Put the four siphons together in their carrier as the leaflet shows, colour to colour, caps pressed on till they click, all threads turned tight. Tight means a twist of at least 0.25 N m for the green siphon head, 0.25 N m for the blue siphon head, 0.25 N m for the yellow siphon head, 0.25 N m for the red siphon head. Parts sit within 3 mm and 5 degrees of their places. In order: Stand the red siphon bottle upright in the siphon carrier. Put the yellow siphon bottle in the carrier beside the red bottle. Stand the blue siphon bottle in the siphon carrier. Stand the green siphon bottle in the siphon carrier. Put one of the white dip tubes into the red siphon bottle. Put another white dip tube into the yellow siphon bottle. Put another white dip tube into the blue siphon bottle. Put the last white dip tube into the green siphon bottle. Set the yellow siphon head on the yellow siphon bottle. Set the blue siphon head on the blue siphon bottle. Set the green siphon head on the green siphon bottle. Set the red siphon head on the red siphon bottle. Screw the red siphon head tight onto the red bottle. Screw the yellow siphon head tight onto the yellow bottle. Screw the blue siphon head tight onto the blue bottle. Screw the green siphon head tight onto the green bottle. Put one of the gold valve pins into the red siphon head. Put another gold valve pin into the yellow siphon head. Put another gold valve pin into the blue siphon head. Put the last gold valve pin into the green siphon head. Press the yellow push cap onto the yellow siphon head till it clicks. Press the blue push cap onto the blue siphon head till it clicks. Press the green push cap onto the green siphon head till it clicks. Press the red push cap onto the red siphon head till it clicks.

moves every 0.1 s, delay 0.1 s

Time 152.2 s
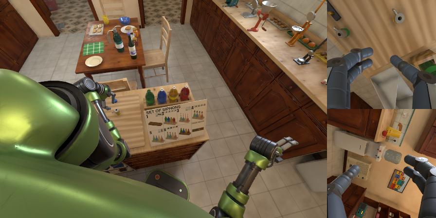C558 R648660293594524526512410541079t500451646i512548647m488548647e551657219 L408669363498600496544504590030t500524645i512477646m488477647e442655286

L435502464500494500500
L435502463500494501500
L435502463500494501500
L435502464500494501500
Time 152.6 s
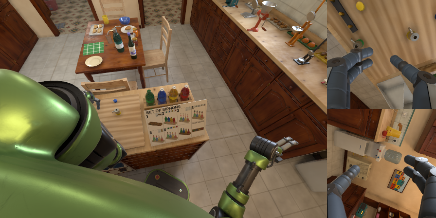C558 R648660293594524526512410541079t500451646i512548647m488548647e551657219 L387670352499600496537504593030t500524645i512477646m488477647e436654285

L435503464500494500500
L435502464500494500500
L435503463500494501500
L436504463500494501500
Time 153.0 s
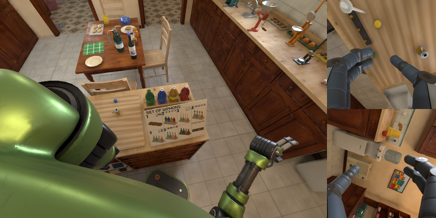C558 R648660293594524526512410541079t500451646i512548647m488548647e551657219 L366671341499600497531503595030t500524645i512477646m488477647e427652285

L441509466500495501500
L449514471500496501500
L466521480500497501500
L482525489
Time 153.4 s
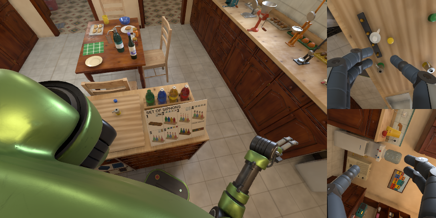C558 R648660294594524526512410541079t500451646i512548647m488548647e552657219 L346674330499600497525503597030t500524645i512477646m488477647e417649284

L494519495
L500511498
hold
hold
